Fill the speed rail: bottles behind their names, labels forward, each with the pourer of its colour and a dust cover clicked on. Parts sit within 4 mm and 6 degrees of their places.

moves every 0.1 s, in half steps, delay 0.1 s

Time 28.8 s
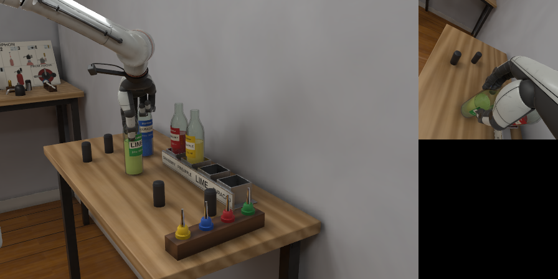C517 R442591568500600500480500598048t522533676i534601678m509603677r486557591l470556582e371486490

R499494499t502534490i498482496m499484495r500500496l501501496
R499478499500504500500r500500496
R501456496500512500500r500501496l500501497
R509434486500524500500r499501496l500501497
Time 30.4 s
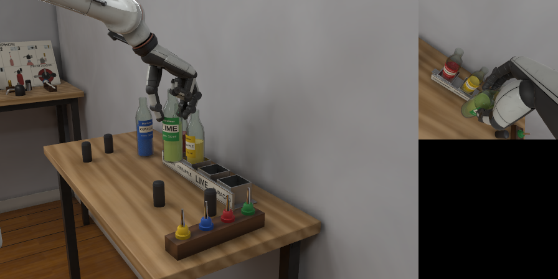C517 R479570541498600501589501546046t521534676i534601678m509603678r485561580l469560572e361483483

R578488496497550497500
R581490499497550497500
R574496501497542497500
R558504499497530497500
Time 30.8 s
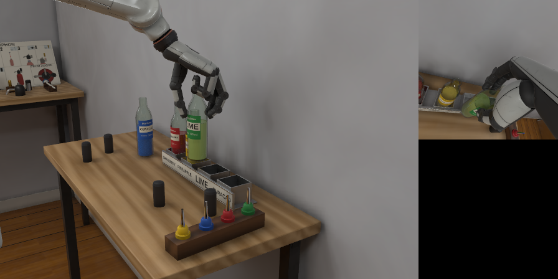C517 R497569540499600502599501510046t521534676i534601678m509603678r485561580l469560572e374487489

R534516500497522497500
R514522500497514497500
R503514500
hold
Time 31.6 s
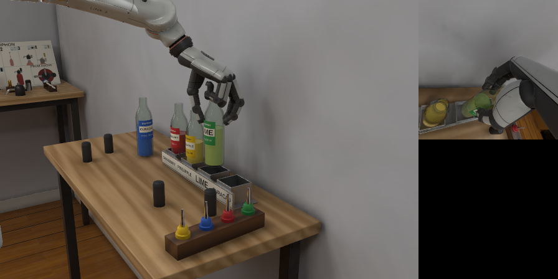C517 R504573540500600500600500496046t521534676i534601678m509603678r485561580l469560572e379489492

R497516508500506500500
R497522506500504500500
R497522500
R499528499
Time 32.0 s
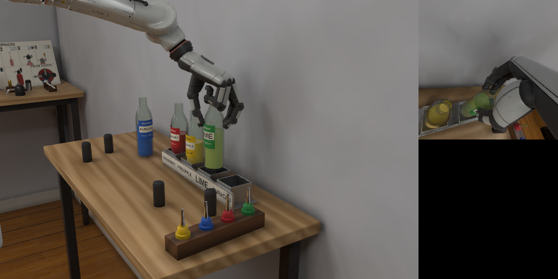C517 R503578542499600500600501492046t521534676i534601678m509603678r485561580l469560572e380490493

R499532499
R496534499
R499530499
R499524499
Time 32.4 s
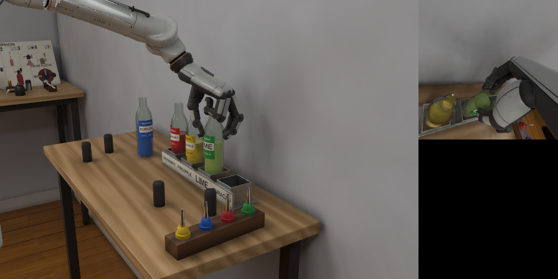C517 R503585542499600500600501492046t521534676i534601678m509603678r485561580l469560572e381491494

R499518499t504533490i497482495
R497512500
R499506499
R497504497
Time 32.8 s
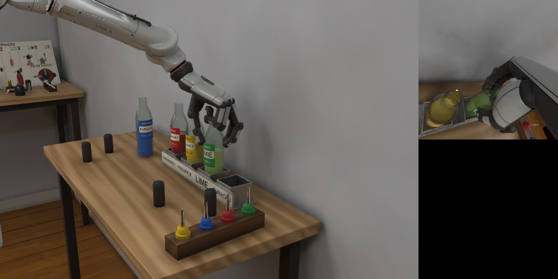C517 R503590542500600500600500492046t522534676i534601678m509602678r485561580l469560572e383492495

R497504497
hold
hold
Rt501517496i498491498m500492498
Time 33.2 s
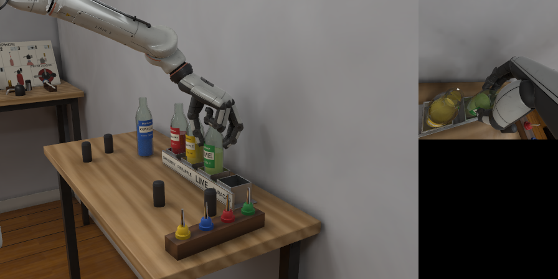C517 R503590542500600500600500493046t522534676i534601678m509602678r485561580l469560572e383492495

Rt500499500i500499500m500499500
Ri500501500m500501500
Rt500499500i500501500m500502500
Rt500499500i500502500m500502500
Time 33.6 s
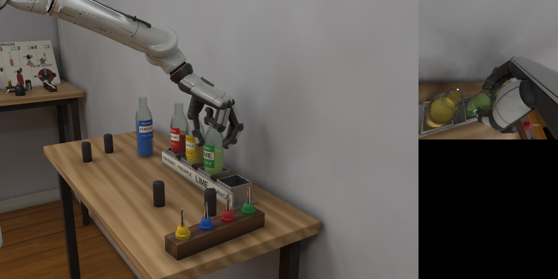C517 R504590542500600500600500493050t522531676i534602678m509604678r485561580l469560572e383492495

Rt500498500i500503500m500503500
Rt500490500i500509500m500508500r500498505l501497503
R499494499t499485500i500514500m500513500l500498504
R499474499t499485500i500513500m500513500r500498510l501497508
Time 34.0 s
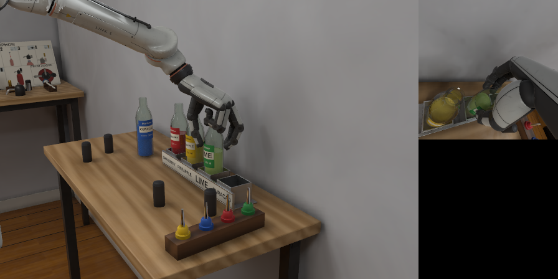C517 R503591542500600500600500492062t522526676i534609678m509610678r485559582l469558574e383492495

R499450499m500507500r500499507l501499505
R499426499r500500505
R496414504500494500500r500500503l501500502
R479418524500480500500r500500503l501500502
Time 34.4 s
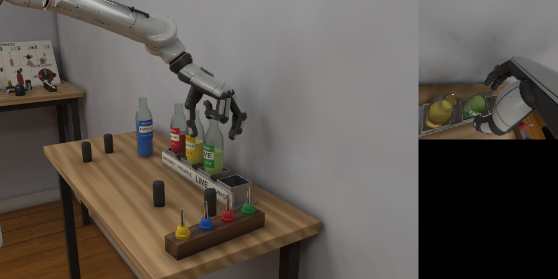C517 R503581542500600500600500492084t521514676i534619678m509620678r485558590l469556580e380491494

R456436546500468500500l500500502
R440456567500460500500r500499502l500500502
R432478576500454500500
R429490582501450501500l501500502
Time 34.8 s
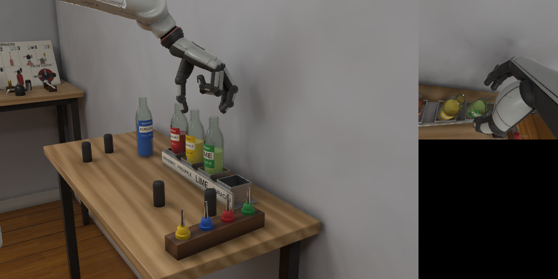C517 R493567553501600500598499519085t521513676i534619678m509620678r486558593l469556583e371486492

R426490581501446501500l501499501
R427490580501444501500
R427490580503442503500
R429490582503442503500
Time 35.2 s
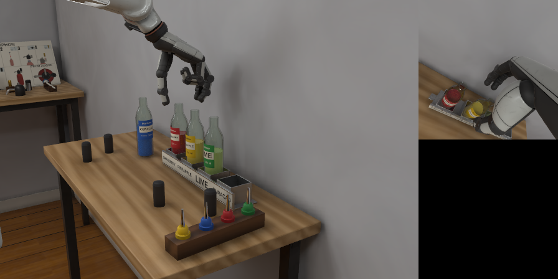C517 R478565571501600499582500557085t521513676i534619678m509620678r486557594l470555584e367485492

R427488583503442503500
R426490581503446503500
R426490581503448503500
R430490577503452503500
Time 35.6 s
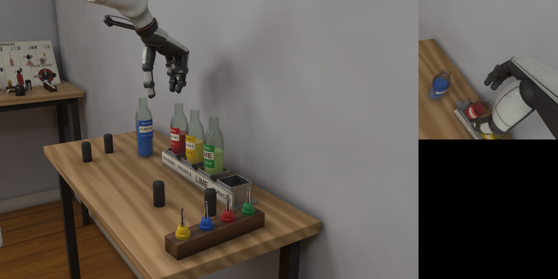C517 R464562587501600499555500583085t521513676i534619678m509620678r486557594l470555584e368486494

R436492572503456503500
R444496563501466504500
R453500552501474504500
R467516532503480503500
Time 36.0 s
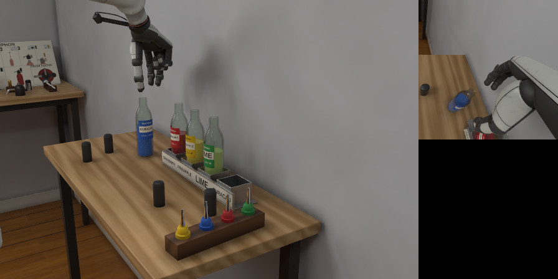C517 R448561605501600499523501597085t521513676i534619678m509620678r486557594l470555584e371489502

R482528515501486501500
R493522504501494501500
R497508500
hold
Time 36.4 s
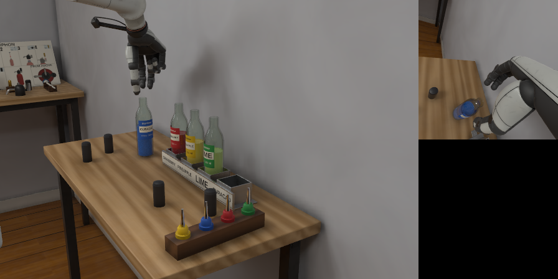C517 R445565609501600499514501599085t521513676i534619678m509620678r486557594l470555584e372490503

R500498497
R500502497t500503500i499497500m500497500
R500516497t500506500i499495500m500495500
R499534499i500495500
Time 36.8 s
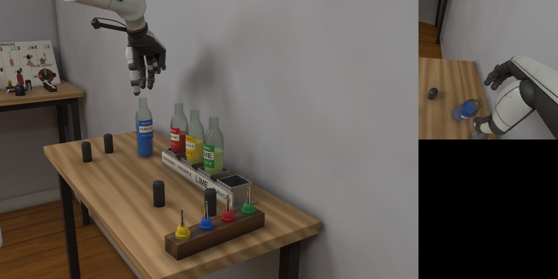C517 R445566609500600500515500599082t521515676i534618678m509618678r486557594l470555584e372490503

R499550499t500505500i500495500m500495500
R497558497t500504500i500495500m500495500
R499560496t500504500i500495500m500495500
R499558496t500504500i500495500m500495500
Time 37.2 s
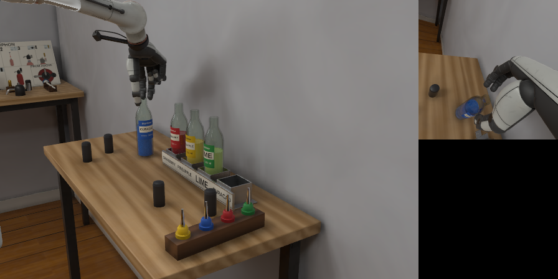C517 R445577609500600500515500599069t521521676i533611678m509612678r486557594l470555584e373491505

R500552497t500504500i500495500m500495500
R500542497t500504500i500495500m500495500
R499530496t500504500i500495500m500495500
R497518497t500504500i500495500m500495500
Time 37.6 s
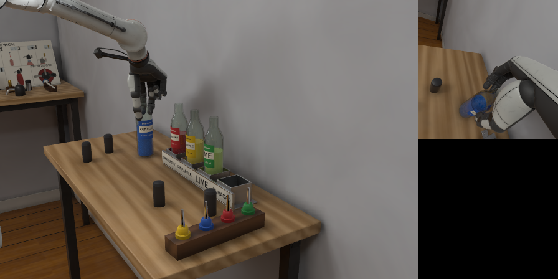C517 R445589609500600500515500599058t521526676i534605678m509605678r486557594l470555584e375492506

R499510499t500504500i500495500m501500500
R500508497t500504500i500495500m500501500
Rt500504500i500499500m500502500
R499500496t500504500
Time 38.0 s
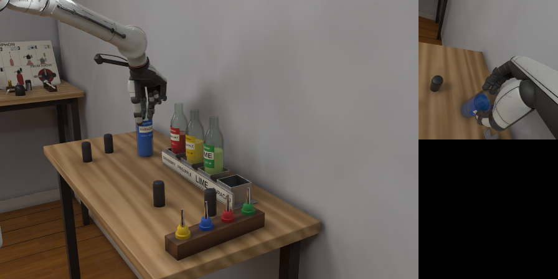C517 R445591609500600500515500599052t521530677i534601678m509604678r486557594l470555584e376492507

Rt501511498i499493498m500494498r500500498l500501499
Rt502522495i498485497m500487497r500500496l501501496
Rt503532491i498480495m500483495r500500496
Rr500500496l501501496
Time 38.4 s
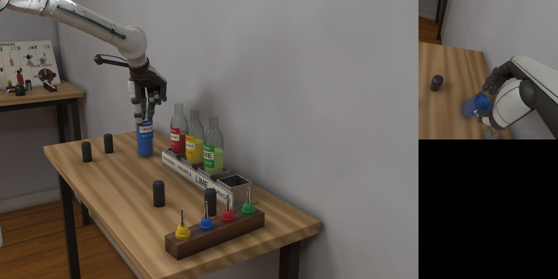C517 R445591609500600500515500599048t521533676i534601678m509603677r486557592l469556583e375492507

Rt503533490i498480495m499484495r500500496l501501497
Rr500501496l501501497
R500494497r500501496l500501497
R500478497
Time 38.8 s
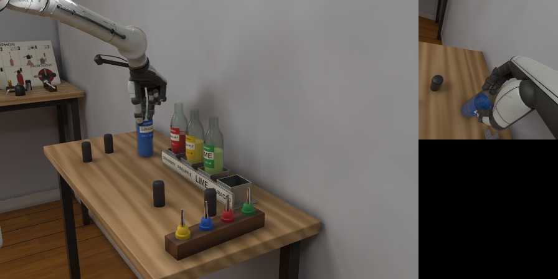C517 R445591609500600500515500599046t521533676i534600678m509602677r486557586l470557578e375492507

R499458496500504500500r500501496l500501497
R500436486500510500500
R503424472500514500500r500501496l500501497
R509432443500518500500
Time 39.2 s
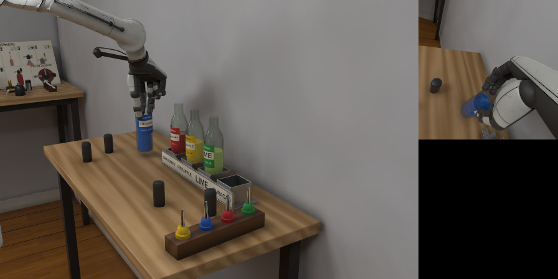C517 R445584608500600500518500598046t521533676i534600678m509602677r486558583l469558575e373491504

R513448417500522500500r499502498l500501498
R518466401500526500500
R518480395500528500500
R518488393497530500500
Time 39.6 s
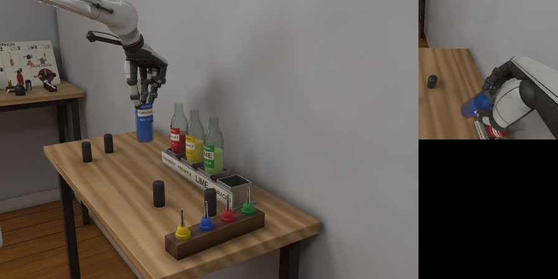C517 R448573589500600501537499593046t521533676i534600678m509602677r486560580l469560572e362484490

R516488394497530500500
R515486395497532500500
R516486394497532500500
R518486393497534500500
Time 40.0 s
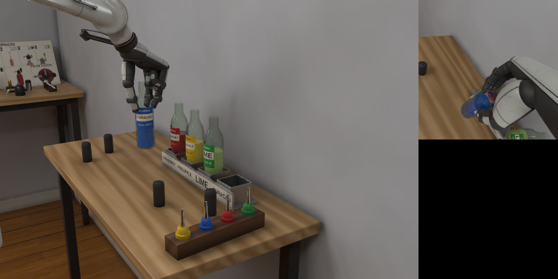C517 R452571567500600501558499581046t521533676i534600678m508602677r485560580l469560572e351481481

R518488393497534500500
R518486395497534500500
R523486396497534500500
R532486398497536500500
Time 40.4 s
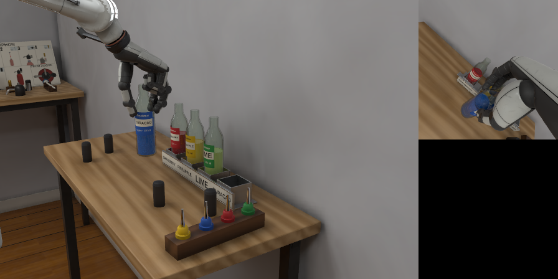C517 R456568544500600502577499563046t521533676i534600678m508602677r485560580l469560572e342480475

R540486404497536500500
R556486408496536499500
R570486420494534500500t505533490r500501499
R582488441496532501500
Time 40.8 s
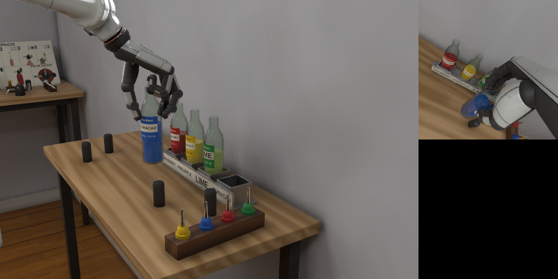C517 R467566523500600502592500540046t521533676i534600678m508602677r485560580l469560572e343480476

R595486460496532499500
R602488481497532497500
R606490499497532497500
R607492509497530497500
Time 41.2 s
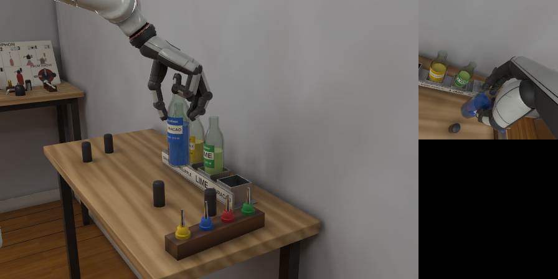C517 R485564516499600501598501520046t522533676i534600678m508601677r486561579l469560572e355481479

R600494513497526497500
R592498513499522496500
R582508512499520496500
R561526510499516496500
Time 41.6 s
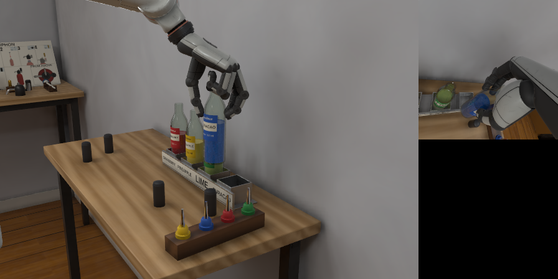C517 R509564519498600500600502497046t522533676i534600678m508601677r486561579l469560572e380489486

R537538506500512497500
R517538503500508497500
R507530501500506497500t503533490
R501516501
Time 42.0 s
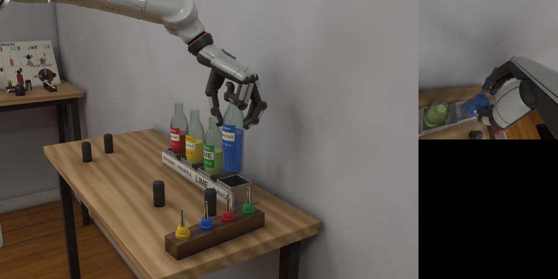C517 R516572520499600500599501489046t522533676i534600678m508601677r486561579l469560572e386492488

hold
R497496500
hold
hold
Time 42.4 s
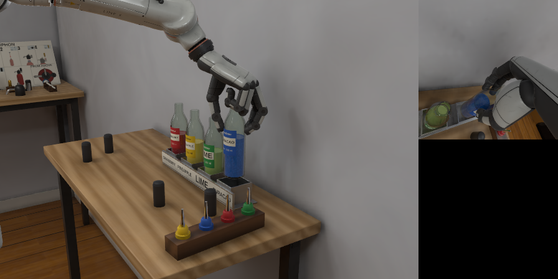C517 R517574520499600500599501488046t522533676i534600678m508601677r486561579l469560572e386492488

hold
hold
hold
hold
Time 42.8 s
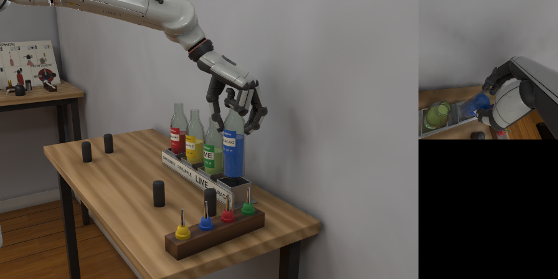C517 R517574520500600500599501488046t522533676i534600678m508601677r486561579l469560572e386492488

R500504500500504500500
R500512500500508500500
R500520500
R499522499
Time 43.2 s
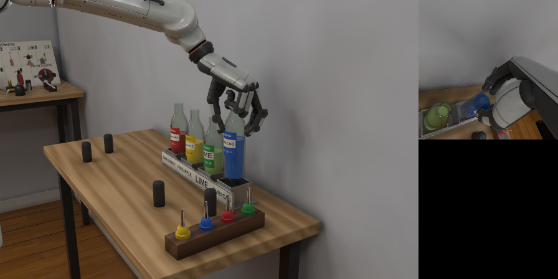C517 R517575520499600500599501485046t522533676i534600678m508601677r486561579l469560572e386493489

R497528500t502533490
R497532500
R497534500
R499530499
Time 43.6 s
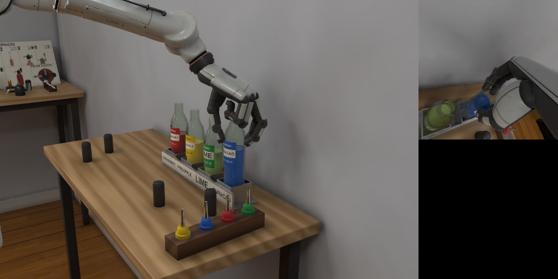C517 R517584520499600500599501484046t521533676i534600678m508601677r486561579l469560572e388494490

R499522499
R497518497
R499512499
R497508500
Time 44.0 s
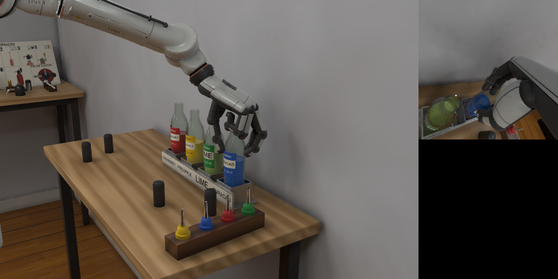C517 R517589520499600500599501485046t521533676i534599678m508601677r486561579l469560572e390495490

R497504500
R497502500
hold
hold
